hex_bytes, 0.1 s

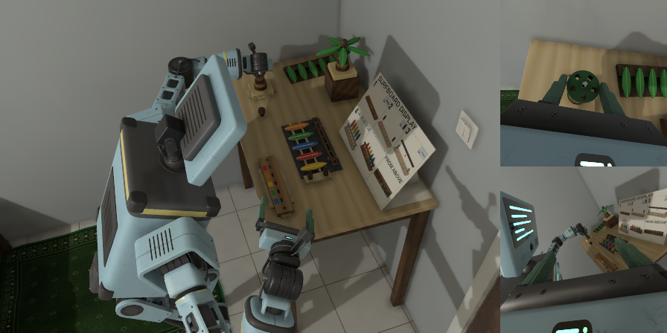R -5 943 701, 8 7 99, 92 39 -10, 110. L -88 1260 1700, -6 69 72, 100 -1 9, 59. Base. Camera 1379, -7 74 67, 99 10 0

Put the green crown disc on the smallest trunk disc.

80080080080080080000080080080080080080056B800800800
